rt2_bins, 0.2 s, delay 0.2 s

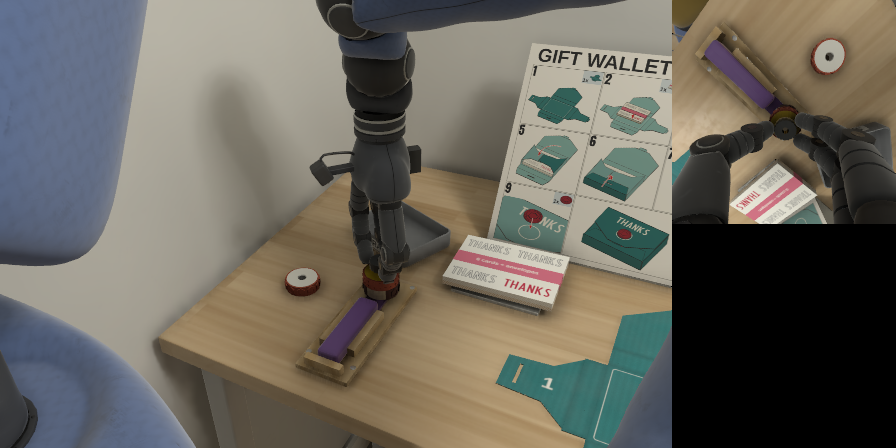R 562 198 69, -1 0 -100, 58 81 0, 26, tips 0 -24 176, 15 24 178, -15 24 178. Camera 33 -228 553, 61 58 -53, 66 -75 -6

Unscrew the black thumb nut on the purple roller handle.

0 128 128 127 128 128 118 220 128 129 128 128 129 128 128 130 128
